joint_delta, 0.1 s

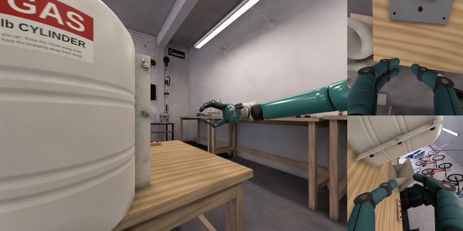R joints 80 82 -52 71 1 67 98, 628 -270 867, 25 97 -3, 31 -5 95, 30, tips 0 -24 146, 12 23 146, -12 22 146. L joints 80 122 -70 83 118 -72 92, 396 647 770, 1 1 -100, 32 -95 0, 22, tips 0 20 146, 12 -19 147, -12 -19 147. Torso joints 264. Base. Head -14 0. Camera 171 -22 861, 97 -24 0, -24 -97 0

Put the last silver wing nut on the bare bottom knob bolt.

R501499500498499501500499t500500500i500500500m500500500 L500500500500500501500499t500500500i500500500m500500500 B513531455 E500500
